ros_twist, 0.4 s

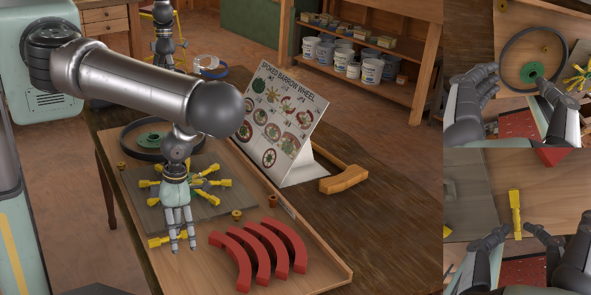R 270 -251 817, -12 -1 -99, 0 -100 1, 21, tips 0 -20 145, 23 102 129, 0 18 147, -23 102 129. L 476 409 957, -7 -23 -97, 6 -97 23, 64, tips 0 42 145, 23 -39 147, 0 -39 147, -23 -39 147. Base. Camera 20 -1168 1587, 34 80 -49, 92 -40 0

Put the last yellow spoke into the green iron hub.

right_twist: {linear: {x: -0.001, y: 0.000, z: -0.009}, angular: {x: 0.00, y: 0.00, z: 0.00}}
right_gripper: {position: 0.020}
right_thumb: {thumb_x: 0.000, thumb_y: 0.000, thumb_z: 0.000}
right_index: {index_x: 0.000, index_y: 0.000, index_z: 0.000}
right_middle: {middle_x: 0.000, middle_y: 0.000, middle_z: 0.000}
right_ring: {ring_x: 0.000, ring_y: 0.000, ring_z: 0.000}
left_twist: {linear: {x: 0.000, y: 0.000, z: 0.000}, angular: {x: 0.00, y: 0.00, z: 0.00}}
left_gripper: {position: 0.064}
left_thumb: {thumb_x: 0.000, thumb_y: 0.000, thumb_z: 0.000}
left_index: {index_x: 0.000, index_y: 0.000, index_z: 0.000}
left_middle: {middle_x: 0.000, middle_y: 0.000, middle_z: 0.000}
left_ring: {ring_x: 0.000, ring_y: 0.000, ring_z: 0.000}
cmd_vel: {linear: {x: 0.000, y: 0.000}, angular: {z: 0.000}}
